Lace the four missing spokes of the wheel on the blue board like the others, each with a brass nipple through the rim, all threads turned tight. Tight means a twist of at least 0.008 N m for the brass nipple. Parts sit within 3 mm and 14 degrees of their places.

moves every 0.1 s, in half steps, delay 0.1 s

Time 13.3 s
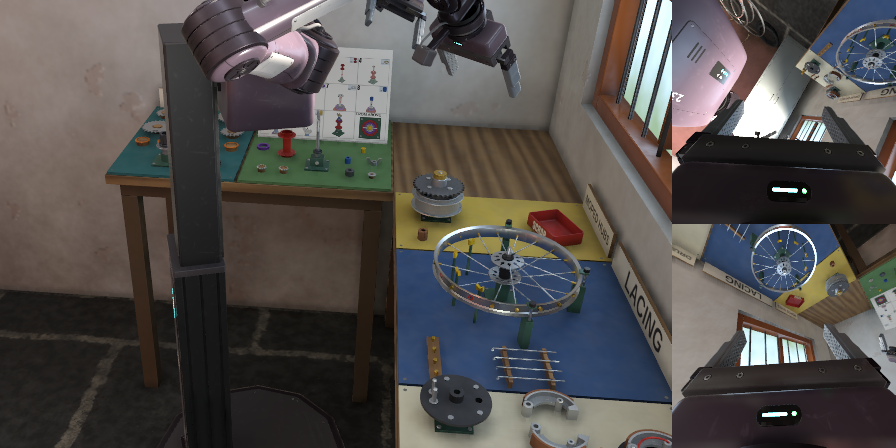C530 R564596540540580544430496571110e465569496 L537609651485554417589543512110e480591743

B523508487
B518507489
B515505491
B511504494
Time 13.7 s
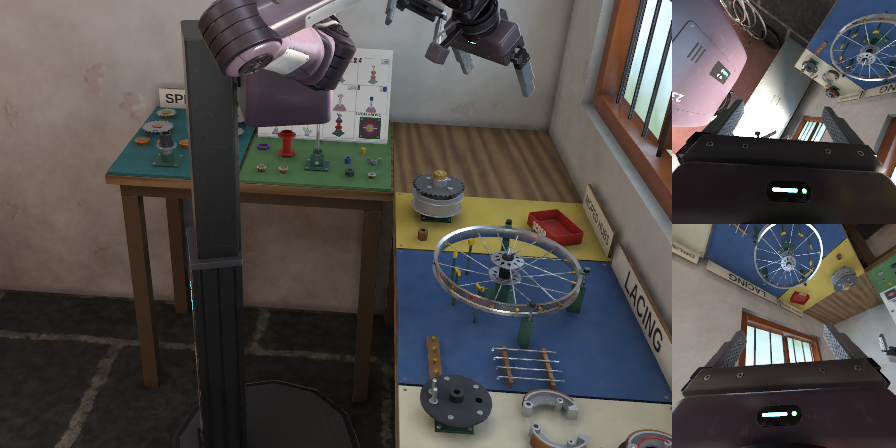C530 R570596541542580543433496574110e468569501 L547609653482554418590543508110e492591747

B507502496
hold
hold
hold
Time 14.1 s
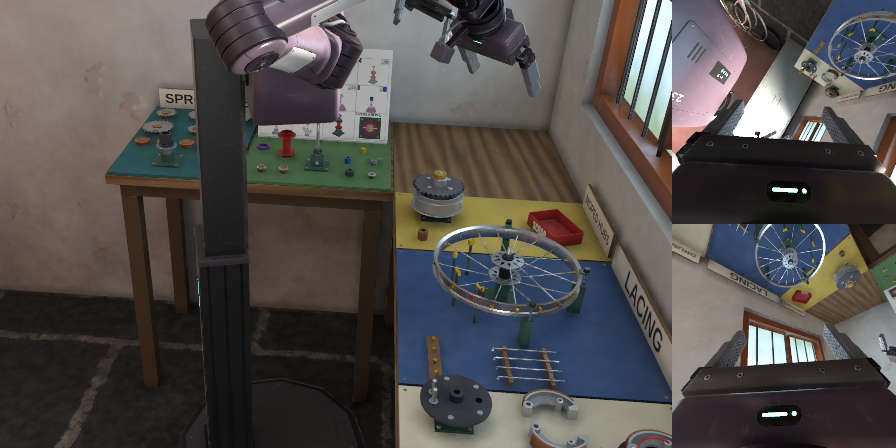C530 R571596541542580542433496574110e469569502 L549609654481554418590543507110e495591748

hold
hold
hold
R509510502507512508460 L510524490503490510500
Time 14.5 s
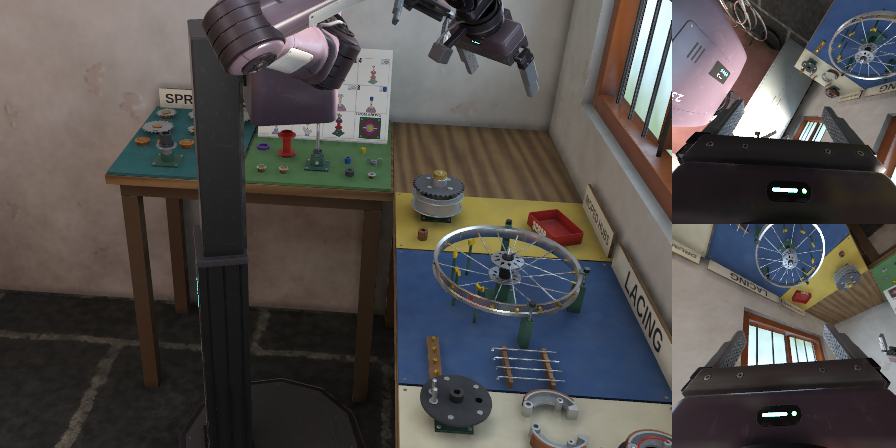C530 R571596541542580542433496574110e469569501 L549609653481554418590543508110e495591748

R517524501516528515460 L518552476504476521500
R527536498523540523460 L528574461505466529500
R532544497526548528500 L534588453505458536500
R537550498528554529500 L533598447503450542500
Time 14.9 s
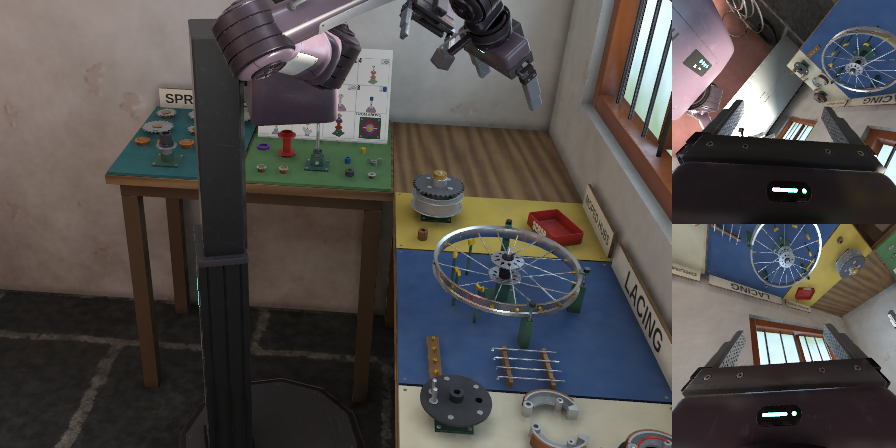C530 R577604541541580544459474587110e476572498 L555624646489554416574560529110e498598747

R536552500528556529500 L530598448500446543500
R530552500528556529460 L523592447497444546500
R526552502528554529460 L515586448494444546500
R523552503530554530460 L510580452492444547500
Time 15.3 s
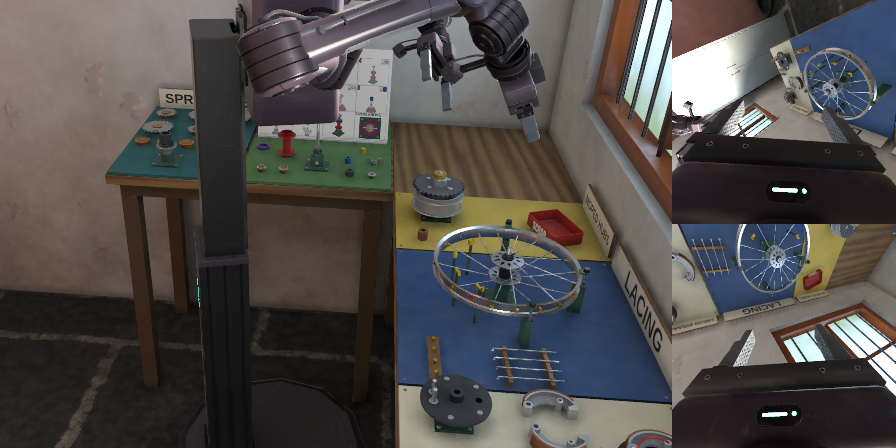C530 R584614541542580544500452588071e482577495 L561643635503553415538578550110e501609744

R522554502530556530460 L506574456489442547500e501542488
R520556500528556529462 L502568461489444547500e499542489
R519558502527556531500 L499562466488444549500e497544488
R516558502527556531500 L493558469486444547500e493546487
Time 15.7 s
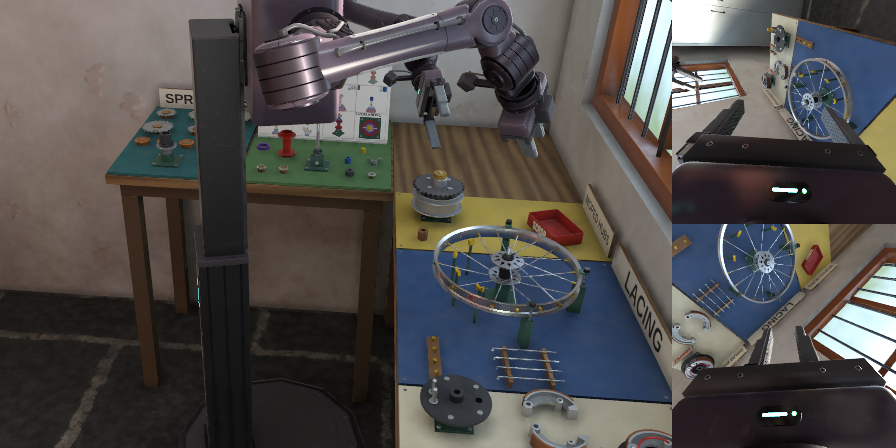C530 R589627540542579544546440565018e487581493 L562659625520551416486586549110e501619742

R512560501528556529500 L490556474484446546500
R509558502528556529500 L486552479484446546500
R507558501528556529500 L482550484483446548500
R504560498526558528500 L477550487483446548500
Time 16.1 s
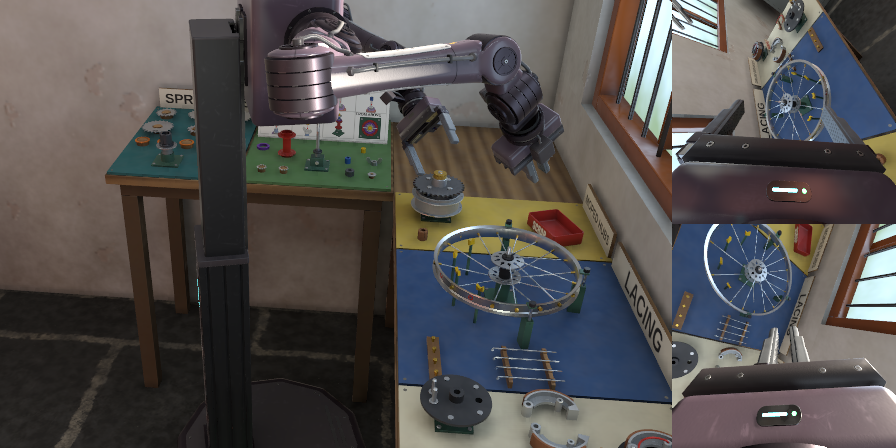C530 R593641540542579544579444525015e490583492 L560671619535553423439576524110e498629739

R501562498525558530500 L476548492486446547500
R497560500527556531500 L471546495486446547500
R496560499528556529500 L467546497484446546500
R492560497526558528500 L463546502484446546500
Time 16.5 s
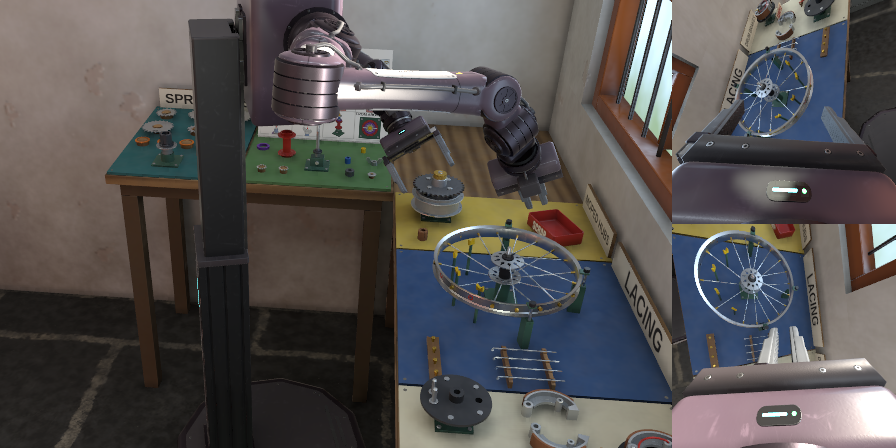C530 R594655540543580542590464477015e492584492 L555682617545560433414548485110e493638735

R490560497525558527500 L459544504487444546500
R487562497525558527500 L455542506489446544500e481530483
R482562497526558528500 L454540507488450541500
R481560495525558527500 L461530508491460534500
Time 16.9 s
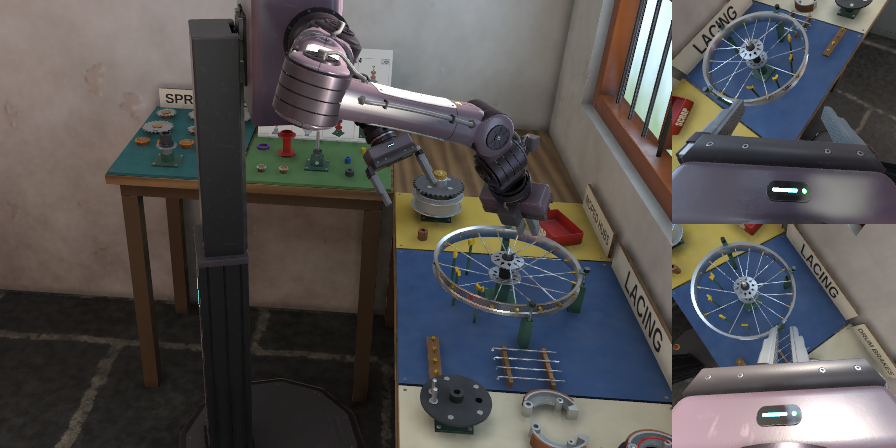C530 R592669539544581539575491435015e493586492 L546692618547570447417515446110e488645731

R479560494525560527500 L471522505493470525500
R475560493525560527500 L485512503497484513500
R473558492523558526500e504516498
R473556492522558524500e502514497
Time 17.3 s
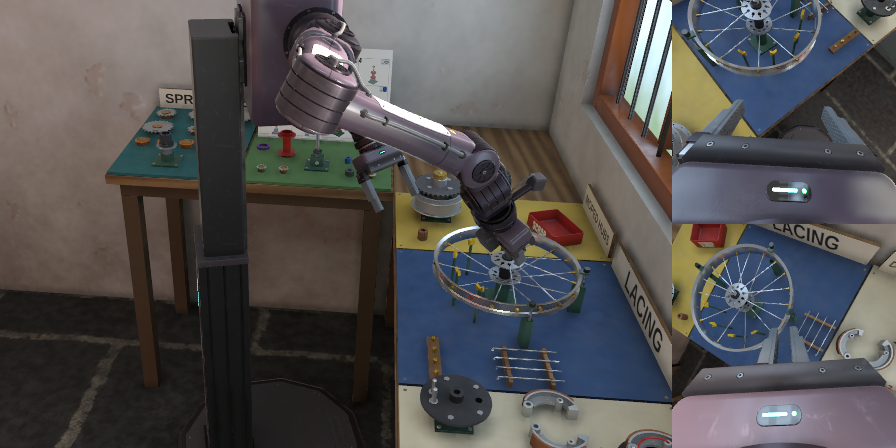C530 R587683537544583535538518409015e494588492 L541696619545576453428500431110e485647729

R473550492521556522500
R475540493517544518500 L496498502
R480528497510530513500
R487514500505516506500
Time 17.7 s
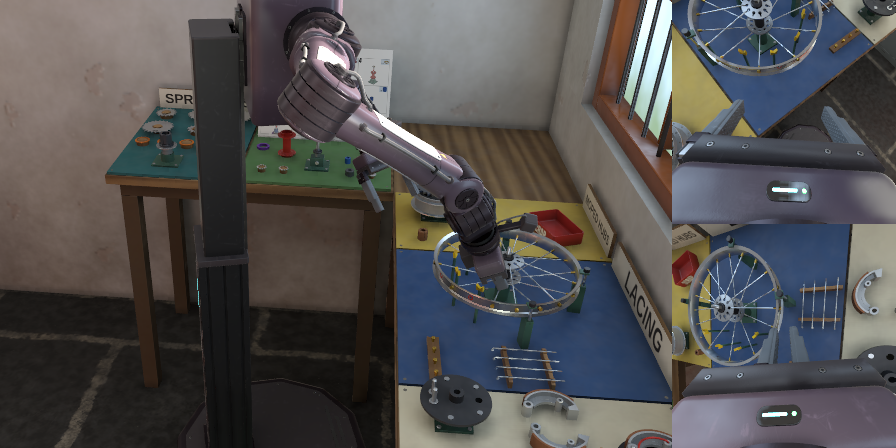C530 R582693535544585531499534406015e496589491 L541696619545576453428500431110e485647729

hold
hold
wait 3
R496496502 L496500502
hold
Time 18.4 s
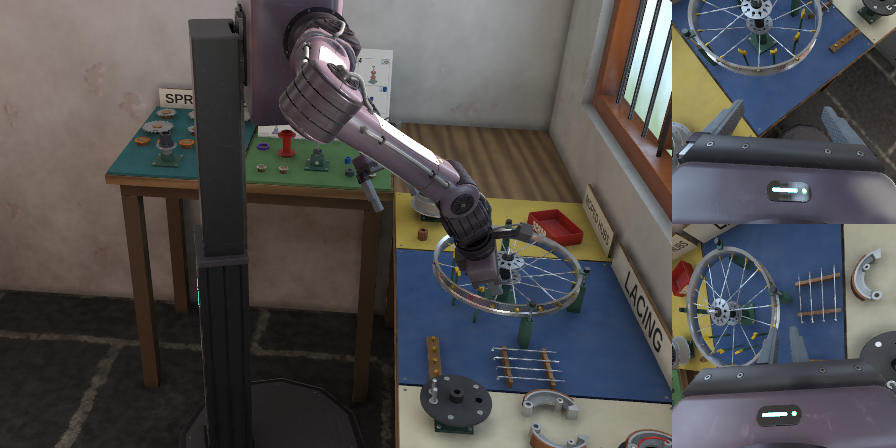C530 R581694535544585530495536407015e496589491 L541696619545576453428500431110e485647729

R496496502 L495498504
L496498502
hold
R500502500
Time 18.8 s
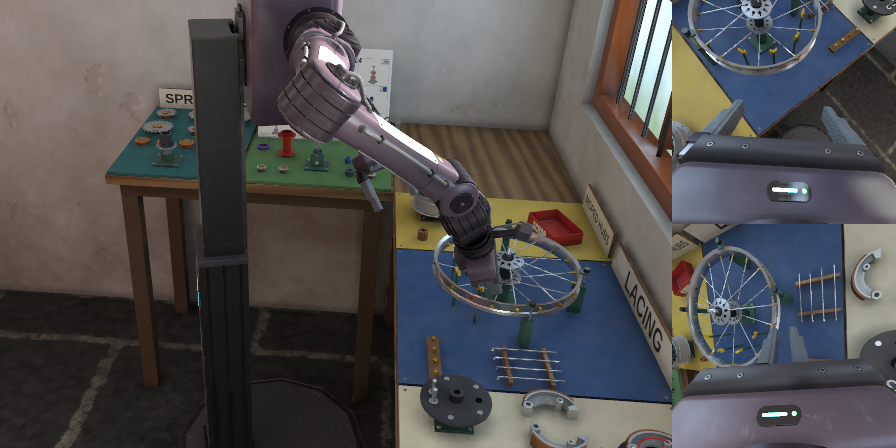C530 R581694535544585530495536407015e495589491 L541696619545576453427500431110e485647729

R507522501
R513544500
R520564500
R526578500
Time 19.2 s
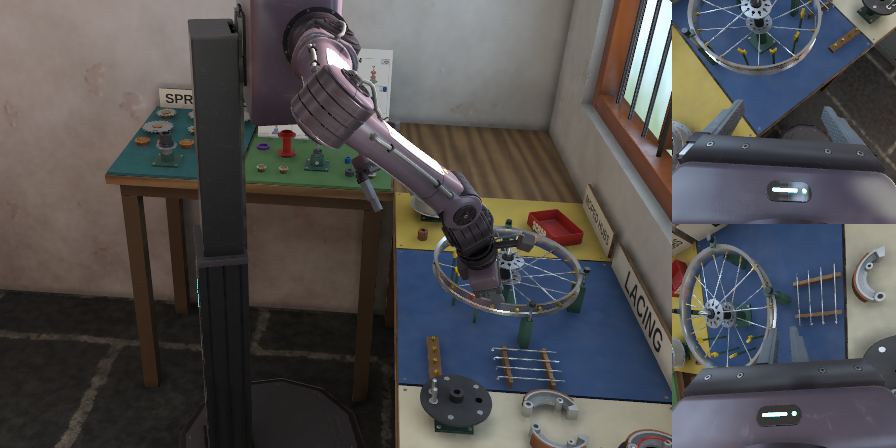C530 R584703535543585530495536407015e504592491 L541696619545576453428500431110e485647729

R526582500500502500500
R524580498
R523572503
R521562506
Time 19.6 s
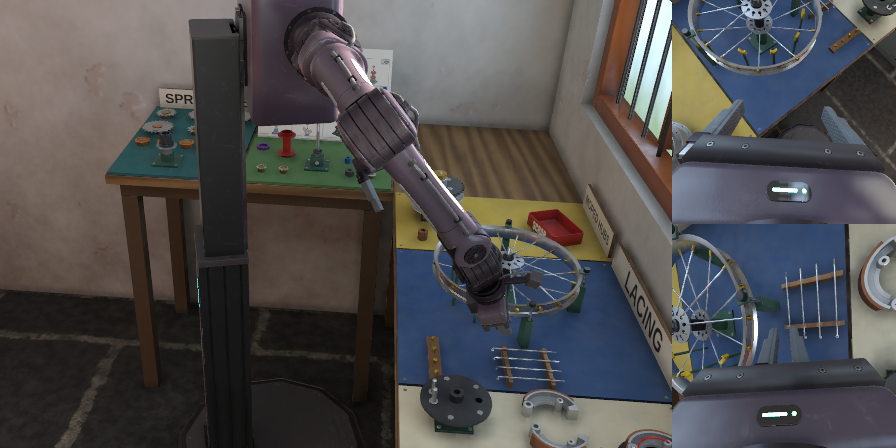C530 R591721535543585530494536407015e519601495 L541696619545576453427500431110e485647729

R517548508
R514534511
R507516508
R500502503500500500500
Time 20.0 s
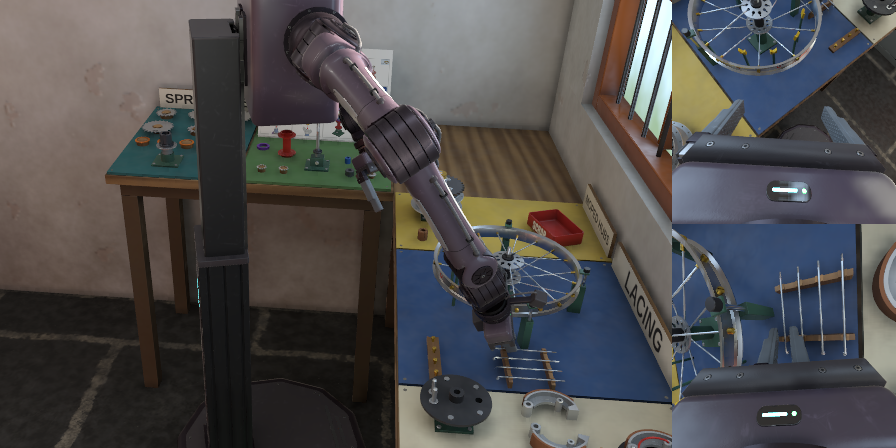C530 R594729536543585530494536407015e526607498 L541696619545576453427500431110e485647730

hold
hold
R500506503
R505512506
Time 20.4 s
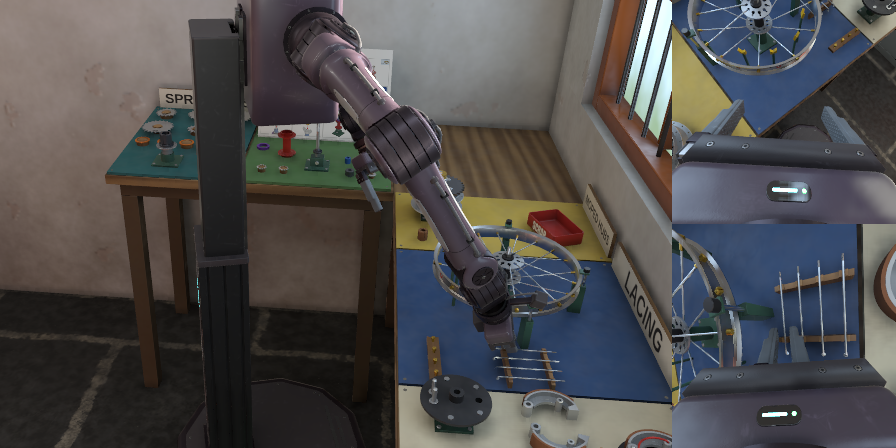C530 R594731537543585530494536407015e526607498 L541696619545576453427500431110e485647729

R507514508
R507512508
R504510505
R502508504
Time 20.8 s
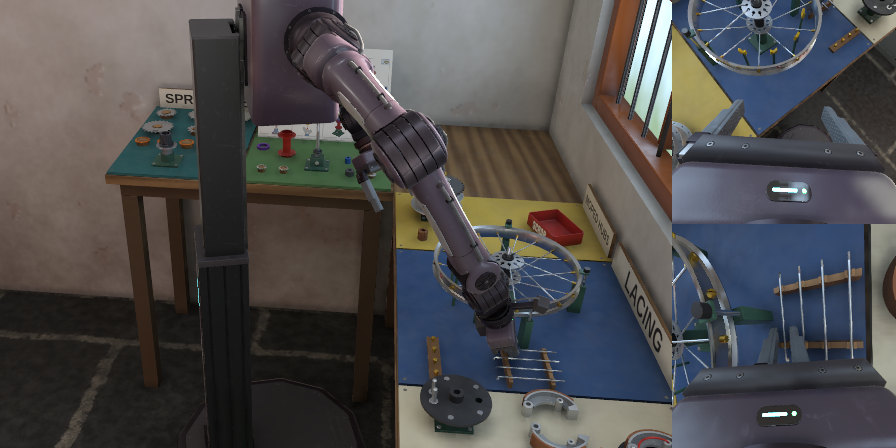C530 R596734538543585530494536407015e529610500 L541696619545576453428500431110e485647729

R500504503
hold
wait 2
R499498502498500499485
hold
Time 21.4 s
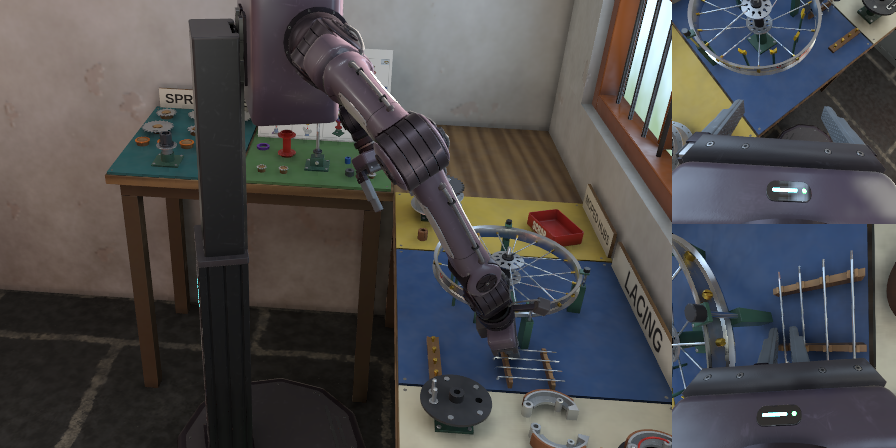C530 R597734538544585530494536407015e529610500 L541696619545576453427500431110e485647729

R496498502500500500500
hold
hold
hold
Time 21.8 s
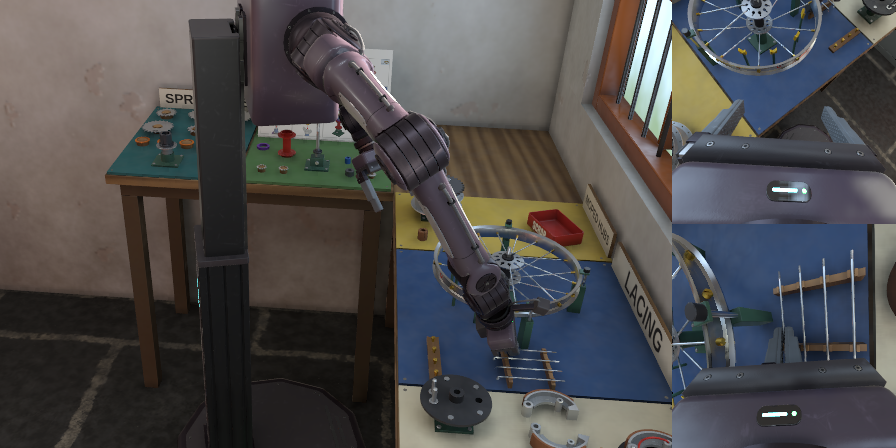C530 R596734538544585530494536407002e529610500 L541696619545576453427500431110e485647729

R499484502
R499460502
R496432505500496500500
R493408509500490500500
